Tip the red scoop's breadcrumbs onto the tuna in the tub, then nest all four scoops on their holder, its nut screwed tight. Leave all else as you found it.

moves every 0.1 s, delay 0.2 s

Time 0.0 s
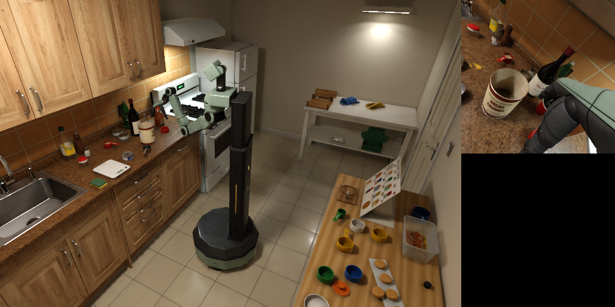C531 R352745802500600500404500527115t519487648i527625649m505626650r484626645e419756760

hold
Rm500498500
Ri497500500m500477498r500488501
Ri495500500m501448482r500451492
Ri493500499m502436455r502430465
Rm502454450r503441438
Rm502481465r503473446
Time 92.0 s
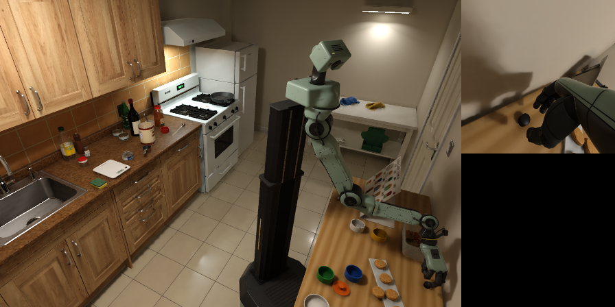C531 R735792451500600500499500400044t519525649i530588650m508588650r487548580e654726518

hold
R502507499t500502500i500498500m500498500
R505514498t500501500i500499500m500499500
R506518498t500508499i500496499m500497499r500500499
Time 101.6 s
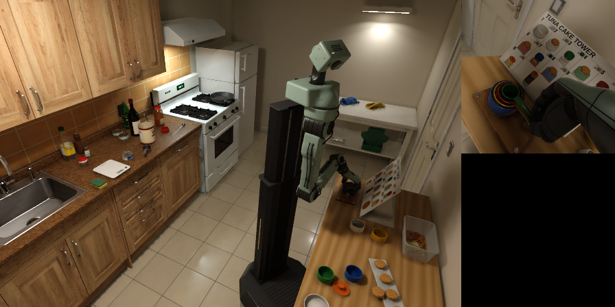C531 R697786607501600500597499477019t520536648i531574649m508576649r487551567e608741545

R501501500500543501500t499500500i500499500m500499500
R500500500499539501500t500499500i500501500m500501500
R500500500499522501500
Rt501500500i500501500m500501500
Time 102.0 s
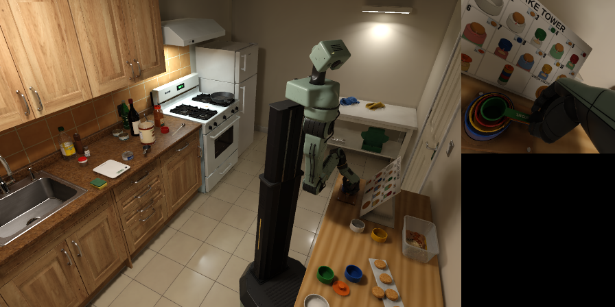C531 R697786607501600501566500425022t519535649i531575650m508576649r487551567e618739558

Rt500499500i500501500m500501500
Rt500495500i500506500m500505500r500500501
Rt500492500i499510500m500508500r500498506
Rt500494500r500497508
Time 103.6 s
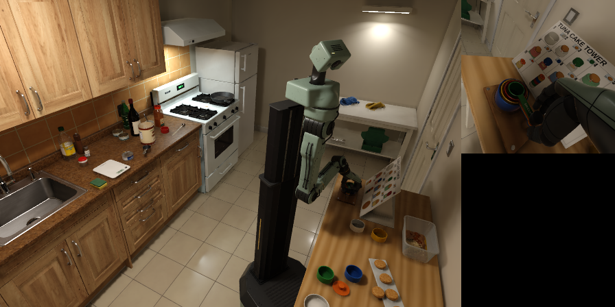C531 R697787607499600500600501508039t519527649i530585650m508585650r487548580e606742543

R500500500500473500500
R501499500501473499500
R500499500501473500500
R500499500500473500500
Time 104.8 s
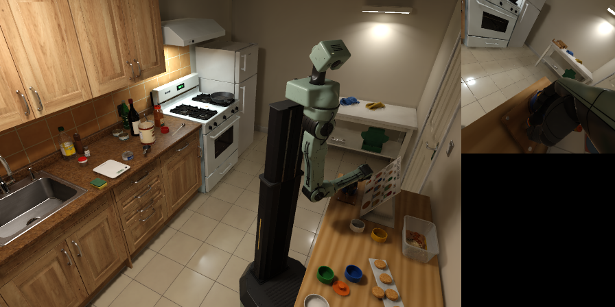C531 R697786607501600500511500599039t519527649i530585650m508585650r487548580e616741546

R501500500499454501500t500505500i500496500m501496500
R500500500499454501500t500504500i500496500m501496500
R500499500499469501500t500504500i500496500m500496500
R500498500499488501500t500499500i500495500m500495500
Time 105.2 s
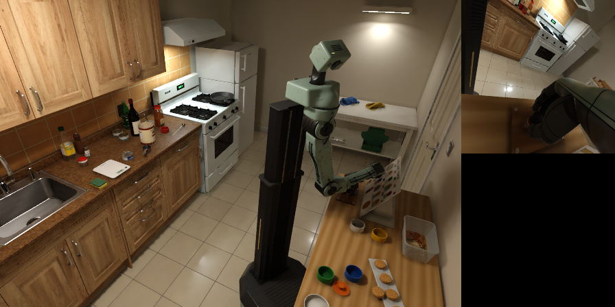C531 R697786606501600501446500584028t520533649i530580650m508581650r487548580e635736552

R499499500i500495500m500499500
Ri500495500m500501500
Rt500507498i500499499m500498499r500500499
Rt501514497i499497498m499494498r500500497
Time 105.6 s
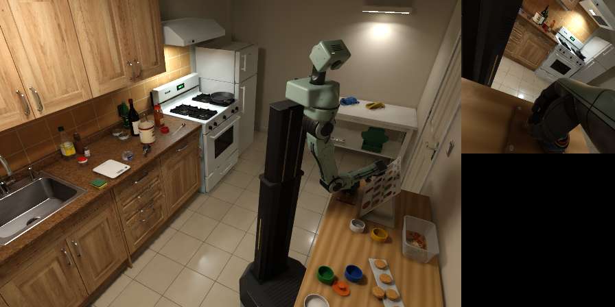C531 R697786607500600500431500573025t520532649i531575650m508578650r487548580e642733556

R500500500500508500500t500510498i500498499m500495499r500500496
R500500500500526500500t500510498i499496499r500500496
R499500500500541499500t500511497i499495499m500494498r500500496
R499500500500546499500t500512497i499494498m499493497r500500497
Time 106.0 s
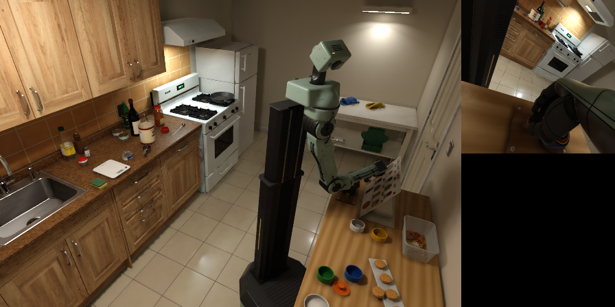C531 R697786606500600500439500579022t520535648i531575650m508577650r487548576e641734555

R499500500500545500500t501515496i499493498m499492497r500500497
R500500501500542500500t502516496i499493498m500491497r500501497
R500500501500539499500i499493498r500501497
R500499500501536499500r500501497
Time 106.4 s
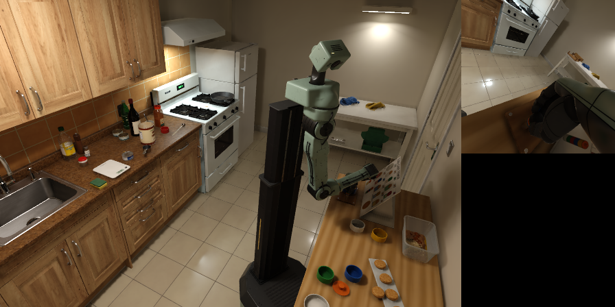C531 R697786607499600499502501600021t519536648i531574649m508578650r487548572e624740548

R500499500501533499500
R500500500500531499500t502516495m499491496r500501498
R500500500499530499500
R500500500500528499500
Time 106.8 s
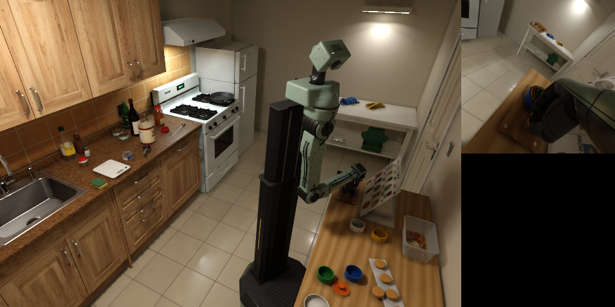C531 R697786607499600500553500585021t519536648i531574649m508578650r487549569e609742543

R500499500500527499500r500502499
R500499500500527500500
R500499500500527500500
R500499500500527500500
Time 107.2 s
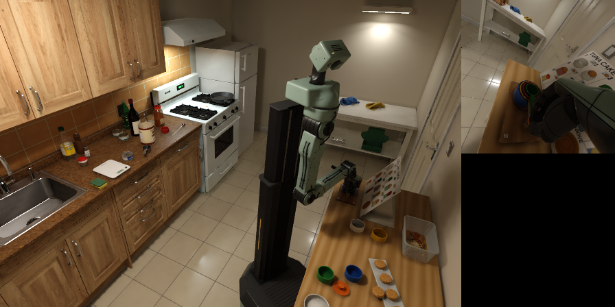C531 R697786607500600500584500554021t520536648i531574650m508577649r487551567e603742540

R500499500499527500500
R500499500499529500500
R500500499500531500500
R500500499500531500500
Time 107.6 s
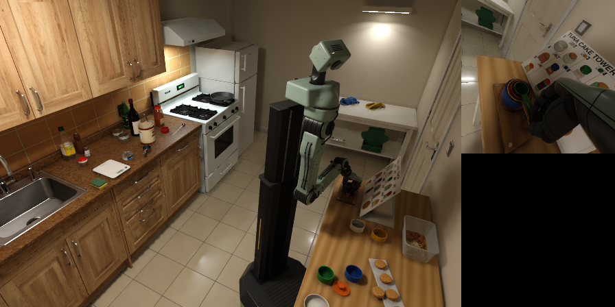C531 R697786607500600500599500515021t520536648i531574650m508577649r487552567e604742541

R500499500499533500500
R500499500499537500500
R501500499500540501500t500510498i499495499m500494498
R501500499500542501500t500502500i500499500m500499500
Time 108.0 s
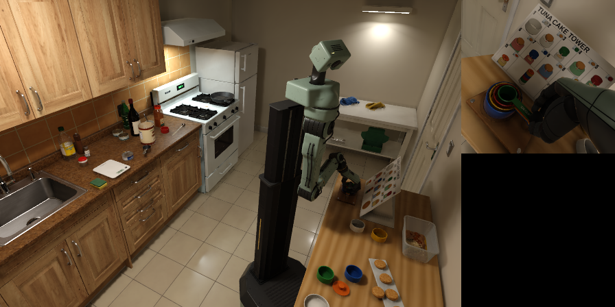C531 R697786607500600500594500465020t521536648i531575650m508577649r487552567e610741547

R500499499499540501500t500499500i500501500m500501500
R500499499499524501500
Ri500501500m500501500
Rt501500500i500501500m500502500
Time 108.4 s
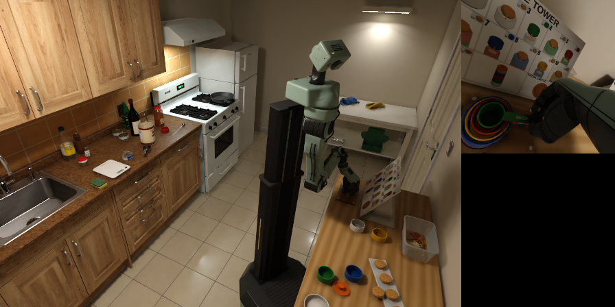C531 R697786607500600500558500419024t520534649i531576650m508578650r487552567e621738562

R499500500500500500500t501498500i500504500m500504500
Rt500494500i499509500m500507500r500498504
Rt499493500i499509500m500505500r500497507
Rt499496500i500505500r500497509
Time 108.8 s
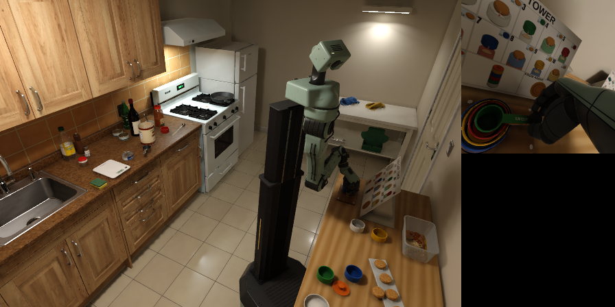C531 R697786607500600500556500417029t521532649i531579650m508581649r487552567e623738564

R500500500500495500500r500499507
R500500500500478500500r500500505
R499500499501463500500r500500503
R498499499501458500500
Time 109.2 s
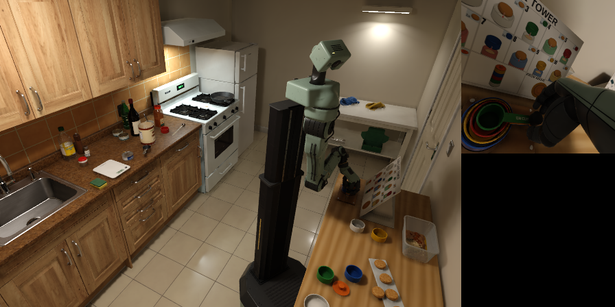C531 R697786607500600500562500422039t520527649i531586650m508585650r487549577e622738563

R499499499500459499500
R500499500501462499500
R500500500501465499500
R500500500501467499500
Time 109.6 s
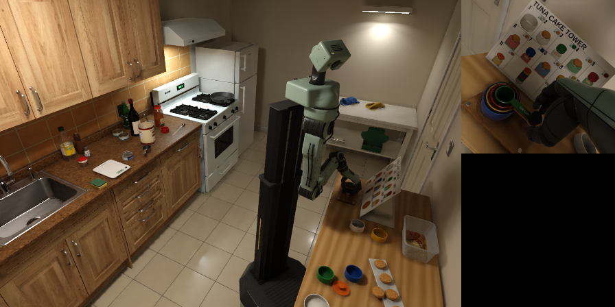C531 R697786607499600499596500472039t520527649i531586650m508585650r487549579e612741549

R499500500501469500500
R499499499501471500500
R500499499501473499500
R500500500501473499500
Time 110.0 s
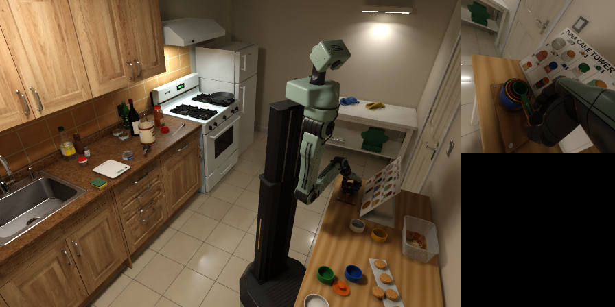C531 R697786607499600500598501521039t520527649i531586650m508585650r487549579e605742541

R500499500501473500500
R500499499500473500500
R501500499500473500500
R501500500501472500500
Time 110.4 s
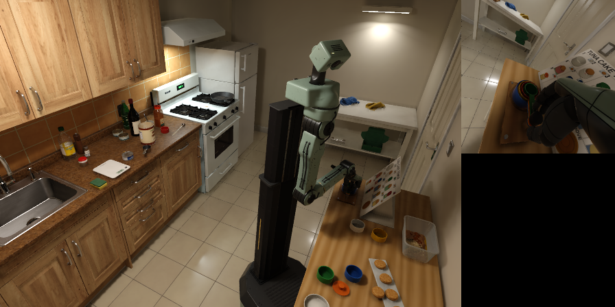C531 R697786607500600500581500559039t520527649i531586650m508585650r487549579e603742540

R500500500500471500500
R500500499500470500500
R500500499500468501500
R500500500500465501500
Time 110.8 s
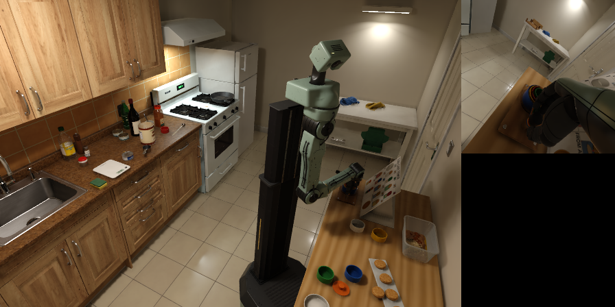C531 R697786607501600500548500588039t520527649i531586650m508585650r487549579e608742543

R501500500500462501500t500502500i500498500m500499500
R501500499499459501500t500505500i500495500m500496500
R501500499499456501500
R500500500499454501500t500504500i500495500m500496500
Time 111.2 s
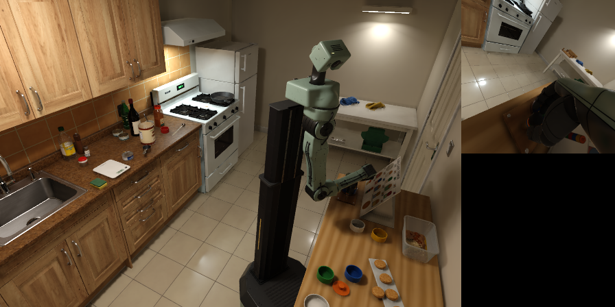C531 R697786607501600501494499600037t520528649i531584650m508585650r487549579e621740547

R500499500499455501500t499504500i500495500m500496500
R500499500499470501500t499504500i500495500m500496500
R500499500t500504500i500495500m500496500
Rt500499500i500495500m500496500
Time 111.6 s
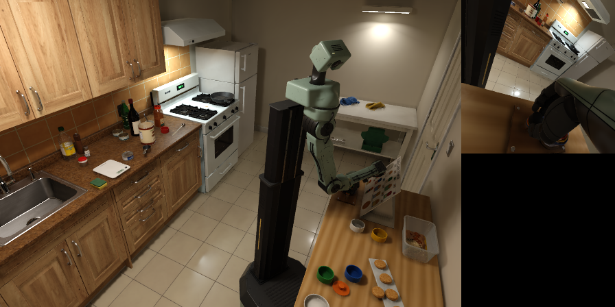C531 R697786607501600501434500575026t520533649i531578650m508579650r487549579e639735554

Rt500503499i499499499m500499499
Rt501510497i499496498m500497498r500500498
Rt502518496i499494498m500494498r500500496
R500500500500509500500t502519495i499492498m500493498
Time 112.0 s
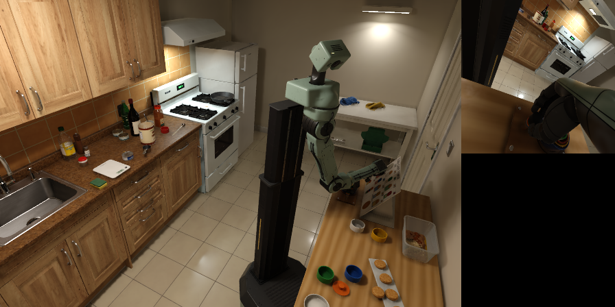C531 R697786607500600500431500573024t519533649i531575650m508577650r487549579e642733556

R499500500500528500500r500500497
R498500500500542500500i498492498m500492497r500500497
R498499500500546500500r500500497
R499500500500545499500r500501497
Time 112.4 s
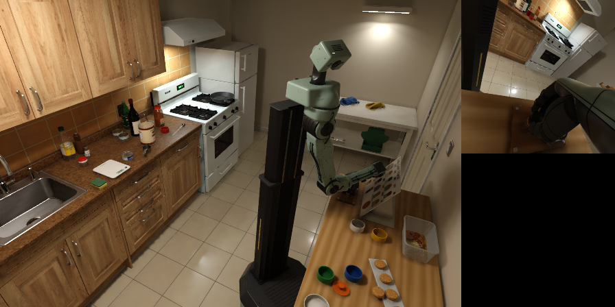C531 R697786606500600499454500589021t519536648i531575650m508577650r487549575e638735553

R499500500500542499500r500501497
R499500500501539499500
R499500500501536499500r500501497
R499499500500533499500
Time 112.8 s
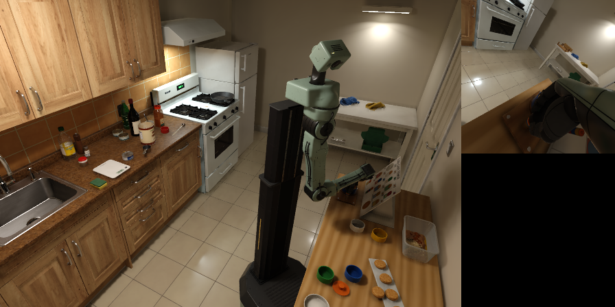C531 R697786607499600499519501598021t518536648i531575650m508577650r487550571e619740547

R500500501500531499500
R500500501500530499500r499501499
R500499500500528499500
R500500500500527499500
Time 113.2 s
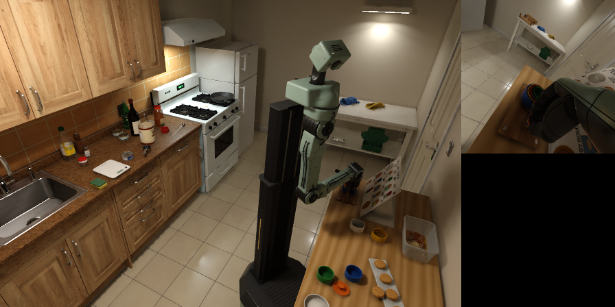C531 R697786607499600500564500577021t519536648i531575650m508577650r487550568e607742542

R500500500499527500500
R500499500499527500500
R500500500500527500500
R500500500500527500500
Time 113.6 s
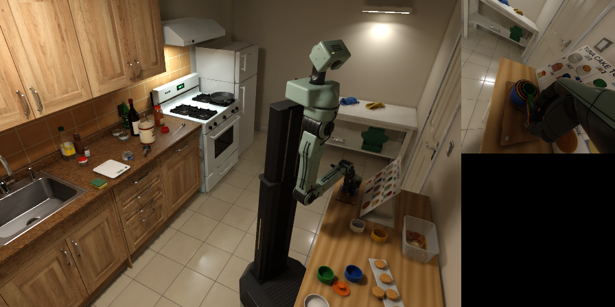C531 R697786607499600500590501544021t519536648i531575650m508577650r486551568e603742540

R500499500500529500500
R500500500500531500500
R500500500499532500500
R500500500499534500500
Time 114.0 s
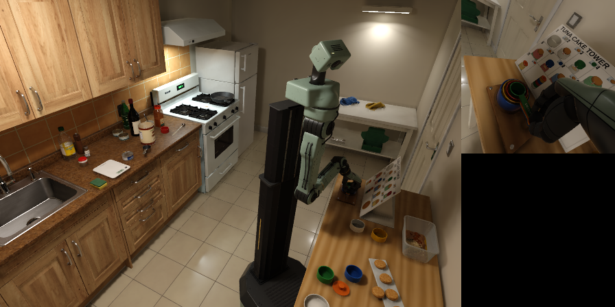C531 R697786607500600501600500502021t519536648i531575650m508577650r486551568e605742542

R501500500500537500500
R501500500500540501500t502510497i499495498m500495498
R501500500500543501500t500502500i500499500m500499500
R501499500499539501500t500499500i500501500m500501500
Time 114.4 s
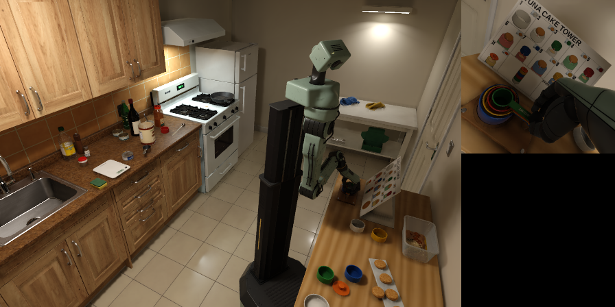C531 R697786607501600501586500450021t519536648i531575650m508577649r486551568e613741551

R500499500499522501500
Ri500501500m500501500
Rt501500500i500501500m500501500
Rt500496500i500505500m500504500
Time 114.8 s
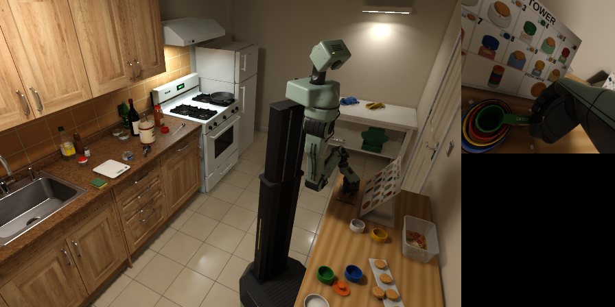C531 R697786607500600500556500417025t519534649i531576650m508579650r486551568e622738563

Rt500492500i499510500m500507500r500498505
Rm500505500r501499506
Rt500497500i500504500r501499506
R500500500500498500500r500499506
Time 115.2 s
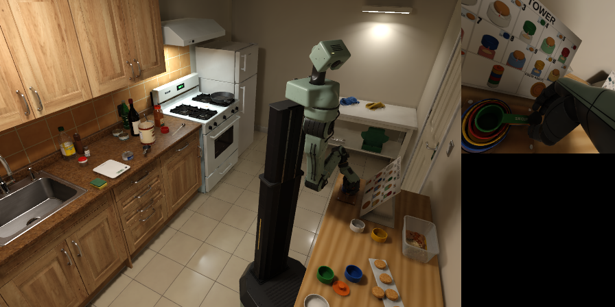C531 R697786607500600500556500417036t519528649i531584650m508584650r486550571e623738564

R500500499500482500500r500499506
R499500499500465500500i500499500r500499504
R498500499501458500500
R499500499501458500500r500500501
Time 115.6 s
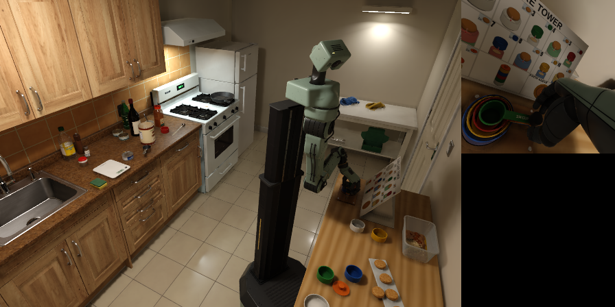C531 R697786607499600500571500430039t519527649i531586650m508585650r486549578e621738561

R500499500501461499500
R500499500501465499500
R499500500501468499500
R499500500501469499500
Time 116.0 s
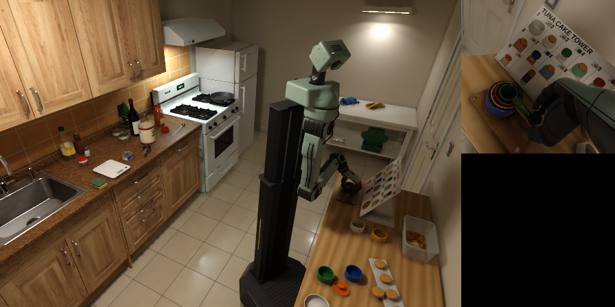C531 R697786607499600500599501483039t519527649i531585650m508585650r486549580e610741547

R499500499501471499500
R500499499501472499500
R500500500500473500500
R501500500501473500500
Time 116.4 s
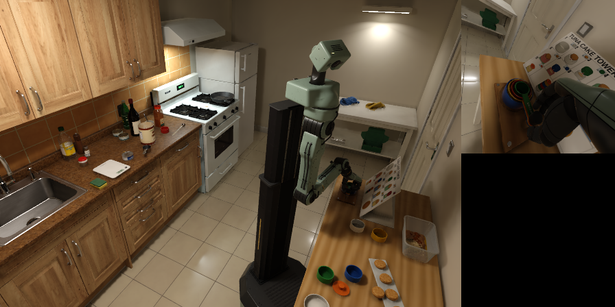C531 R697786607500600500596500529039t519527649i531585650m508585650r486549580e604742540

R501500500501473500500
R500499500501473500500
R500499499500472500500
R500500499500471500500
